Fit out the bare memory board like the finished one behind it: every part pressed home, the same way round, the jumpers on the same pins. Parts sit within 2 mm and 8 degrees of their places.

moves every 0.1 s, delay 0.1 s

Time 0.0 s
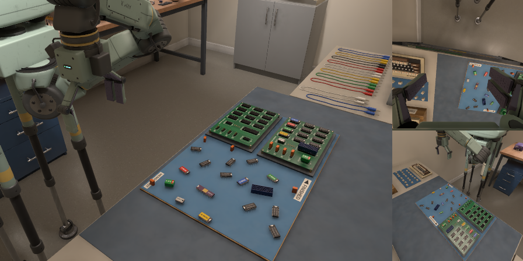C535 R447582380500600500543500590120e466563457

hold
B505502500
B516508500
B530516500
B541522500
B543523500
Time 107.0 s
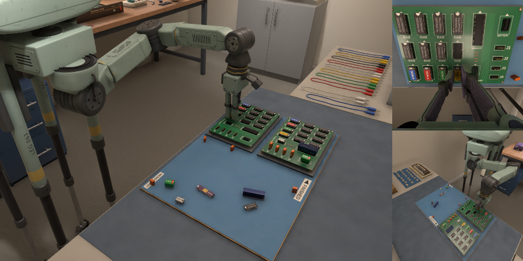C535 R530634469501600500442500418015e459586523

R500513500
hold
hold
R500506500
R500500500
R500499500
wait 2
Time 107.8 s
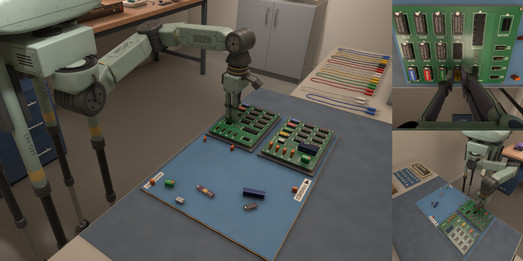C535 R530634469500600500442500418015e459586523

R500498500500500500510
R500498500500500500506
hold
hold
R500495500
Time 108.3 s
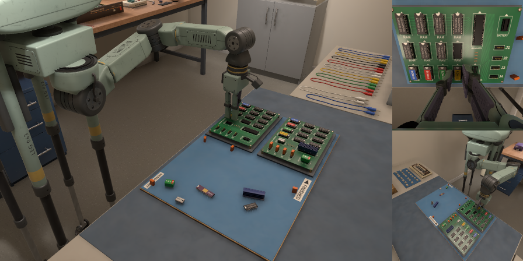C535 R530633469500600500442500418021e459586523

R500486500
R501480493500503500540
R501483480500508500540
R502488464500514500540
R502492451500519500538
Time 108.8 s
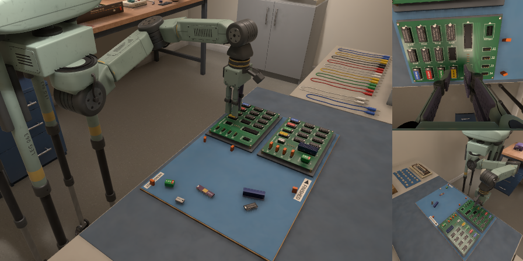C535 R531626464500600500436500423032e461583521

R502495443500522500500
R503497438500524500500
R503499436500525500500
R503501436500525500500
R503502437499525500500
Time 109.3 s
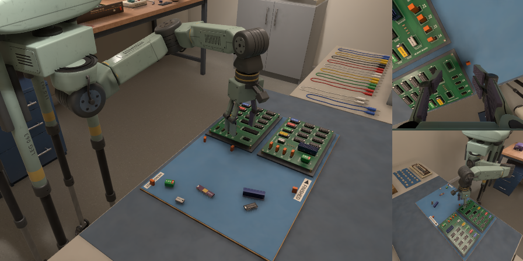C535 R532624433500600501410500456066e477581506

R503503435499526500500
R503505436499526500500
R503506435500526499500
R502508438500524499500
R502509442499522499500
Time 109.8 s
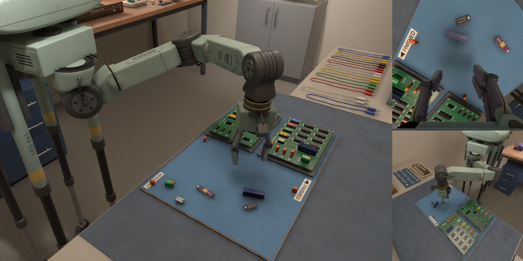C535 R533626399500600501400500501066e493582481

R502511453499518500500
R502512467499513500500
R502510481499508499500
R501505493
hold
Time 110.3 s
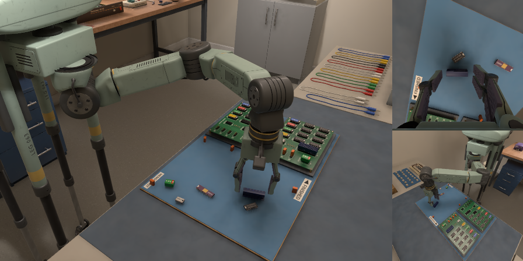C535 R534632380500600500404500526066e499585463

hold
R500500500
R500501500
R500507499
R501514499
R500516499
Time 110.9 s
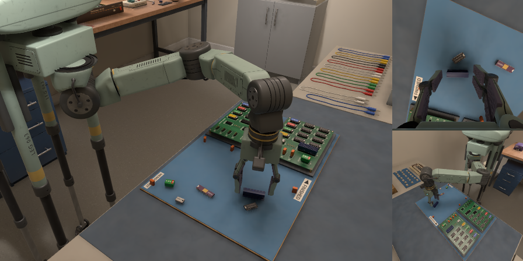C535 R534633380500600500403501526066e499586463

R500513500
hold
R500502500
R500500500
R500500500500500500484
hold
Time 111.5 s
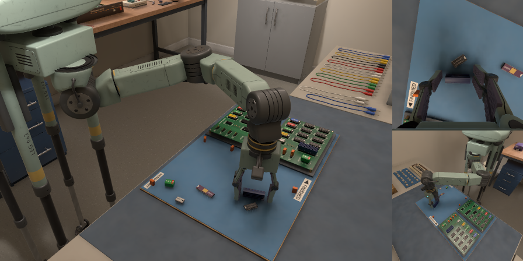C535 R534638380500600500403500526066e500588463

hold
hold
hold
hold
hold
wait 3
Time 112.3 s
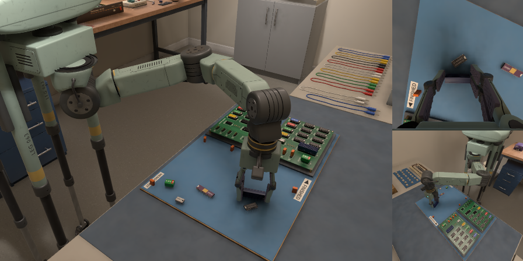C535 R534638380500600500403500526054e500588463

hold
hold
R500492500
R500485501500498500500
R502485503500491500500
R504490505500483501500
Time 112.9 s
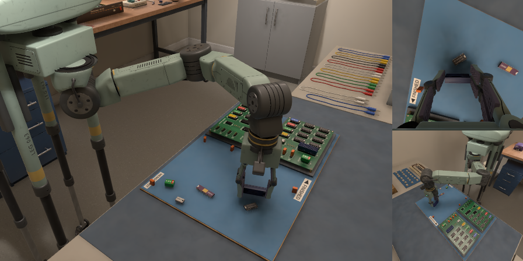C535 R534634380501600500403501524054e499587463

R506494508500473501500
R508494511500465500500
R508496512500461500500
R508497512500460500500
R509499512501459500500
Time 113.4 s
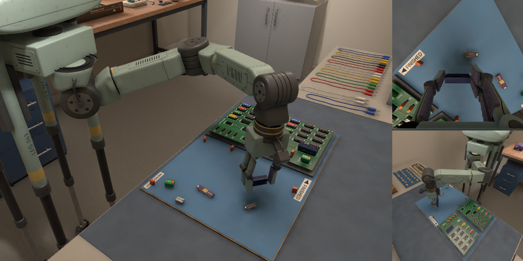C535 R538631385500600500405500467054e498583465

R509499512501460500500
R509501512500462500500e498499507
R508502510500466500500
R505504507500475500500
R503505505499483498500
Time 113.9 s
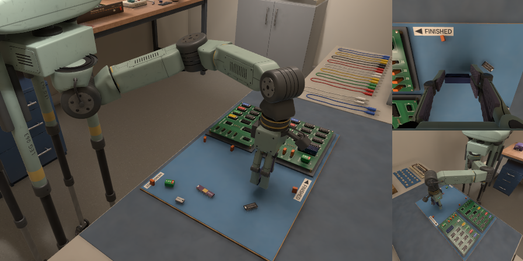C535 R542631391500600500447500415054e497581468

R500503504494491488500
R498501503489497478500
R495499503487500472500
R495500503486500471500
R495502502486500471500e478506544
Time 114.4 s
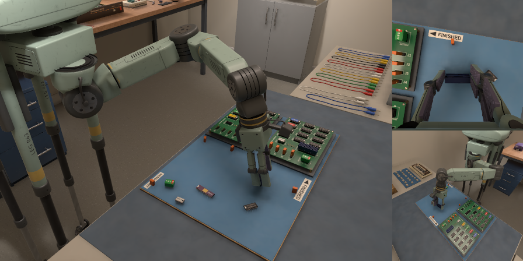C535 R541632393532594486457501410054e491579483

R494503502486501472500e480512539
R494504502487501472500e484520533
R495506502487501471500
R496506502486501471500
R496506502487500473500
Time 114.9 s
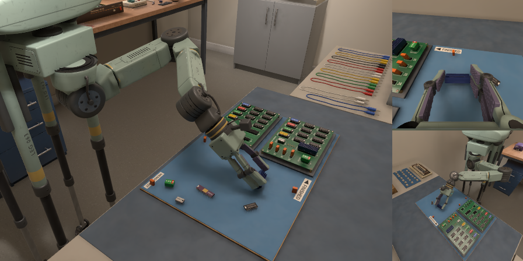C535 R539635394572560466457501410054e482587503

R497505500492500483500
R499504499497500493500
R501504500
hold
hold
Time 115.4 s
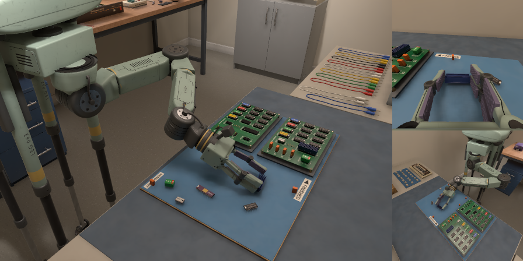C535 R538637394583540460457500410054e480603508

R500500500
hold
hold
R500500500500500500510
R500500500500500500509
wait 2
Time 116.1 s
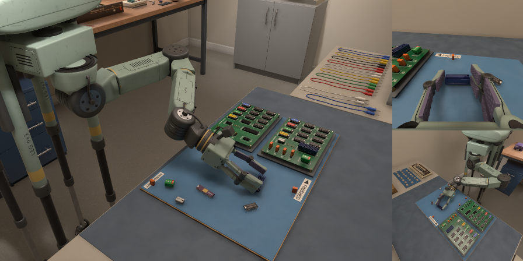C535 R538637394583540460457500410058e480604508

hold
hold
R500497500
R500492500e500491499
R501488500503500506500e501475495
R502487500508500517500e501452490
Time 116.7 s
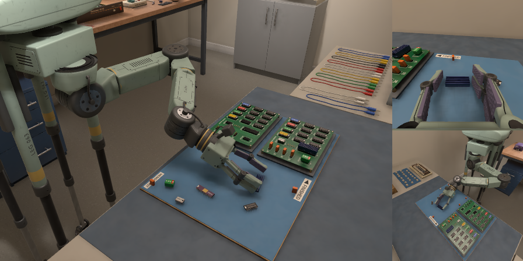C535 R538636394583540460457500410063e480602508

R503488500512499525500e504451484
R503490499514499531500e511465475
R503496498516500535500e518476466
R503500497517500537500e522481459
R502500497517500536500
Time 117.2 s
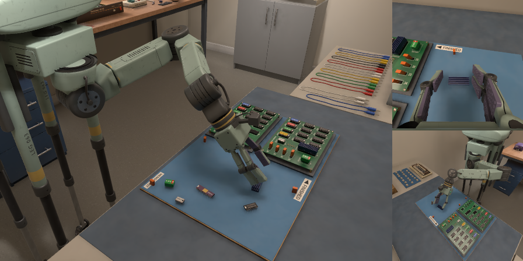C535 R540631394556579474457501410063e484583498

R502501497517500537500
R503501497516500535500
R503501498510500523500
R501500499504500509500
hold
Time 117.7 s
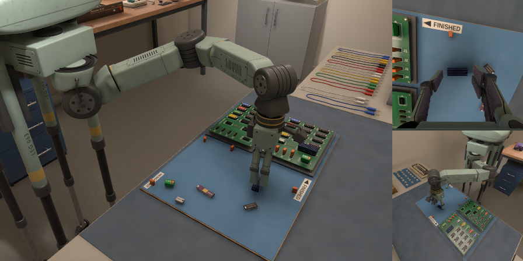C535 R541631392501600499456500410063e496580471

hold
R499498497500509499464
R498496494500521500500
R496496491500533500500
R495498488500540500500
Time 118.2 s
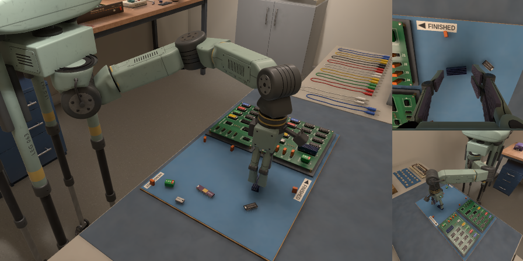C535 R540630392500600500444500417056e496580469

R493499487500545500500
R493500486500548500500
R493501486500550500500
R494502486500550500500
R493502486500550500500
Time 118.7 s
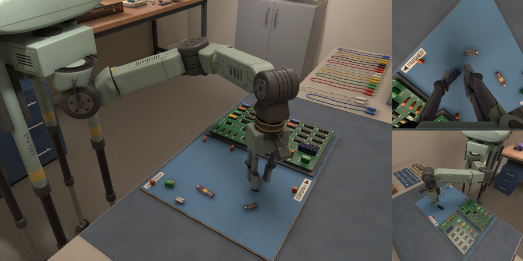C535 R537629385500600500401500484027e498583465

R493503486499549500500
R493504486499550500500
R493505486500550500500
R494505487500545500500
R495506489500540500500
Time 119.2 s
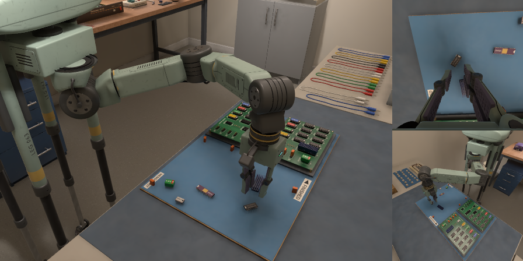C535 R533631378500600500426500567027e500587460

R496506491500531500500
R496507494500522500500
R498504497500511500500
hold
hold
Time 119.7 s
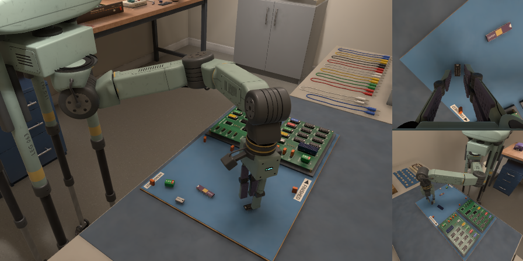C535 R531634373500600500467500594027e501590457

R500500500500500500500
hold
R500501500
R500507500500501500500
R500513500500502500500
R500513500
R500509500
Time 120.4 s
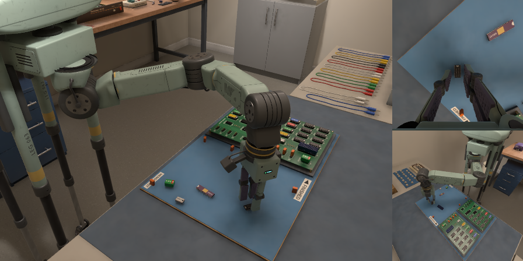C535 R531637373500600500469500595027e501591457

hold
hold
hold
R500500500500500500473
hold
hold
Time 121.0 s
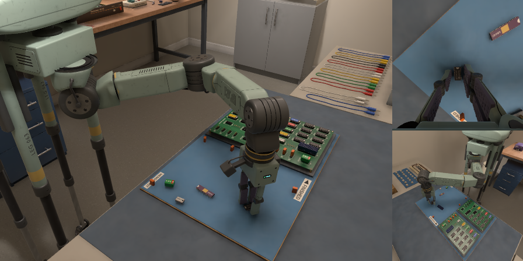C535 R531639373500600500469500595026e501593457

hold
hold
hold
hold
hold
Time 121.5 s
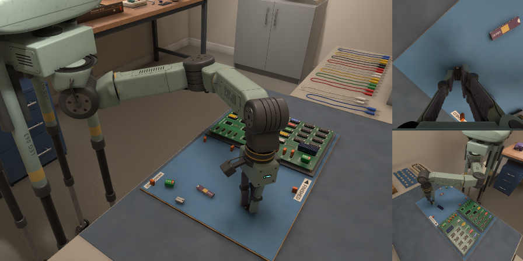C535 R531639373500600500469500595015e501593457

hold
hold
R500489500
R500479502500499500500
R501478513500491500500e495480510
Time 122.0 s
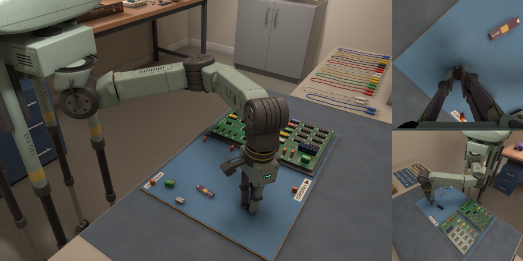C535 R531638373500600500469500595015e501592457

R503483527500481500500e492478523
R504486543500469500500
R505490554500462500500
R506492562500456500500
R506494564500455501500
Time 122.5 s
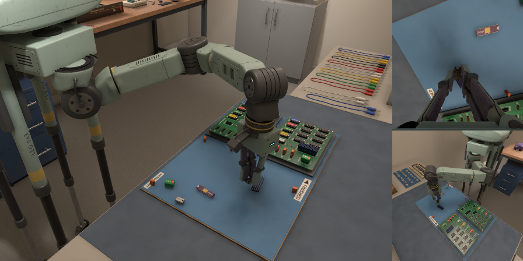C535 R533629390501600500434500575015e497583471

R506495563500454501500
R506497563500454501500
R506498564501454500500
R506499564501455500500
R507501565501454500500e472499535
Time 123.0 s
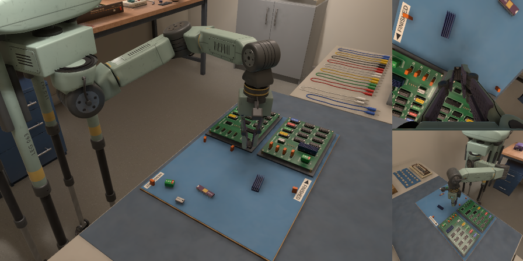C535 R536627423500600499400500502015e484579496

R506503563500455501500e474502531
R506505559500458501500e475501527
R505505552500462500500e478499521
R504508539501471500500
R503510527501480500500
